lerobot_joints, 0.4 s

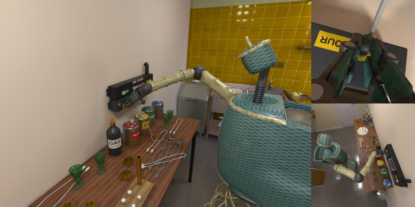R joints 115 27 68 96 -117 -57 76, 931 -1 321, 75 9 -65, -12 99 0, 15. Torso joints 684. Base. Camera 47 934 804, 51 -78 -35, -84 -55 1
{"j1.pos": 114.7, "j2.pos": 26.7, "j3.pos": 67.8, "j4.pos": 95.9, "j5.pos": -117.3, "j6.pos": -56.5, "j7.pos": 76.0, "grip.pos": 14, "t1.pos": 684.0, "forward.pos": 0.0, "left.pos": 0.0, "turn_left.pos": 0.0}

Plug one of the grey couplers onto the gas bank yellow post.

{"j1.pos": 113.9, "j2.pos": 25.5, "j3.pos": 67.3, "j4.pos": 92.5, "j5.pos": -117.1, "j6.pos": -55.0, "j7.pos": 74.6, "grip.pos": 0, "t1.pos": 684.0, "forward.pos": 0.1, "left.pos": 0.0, "turn_left.pos": 0.0}
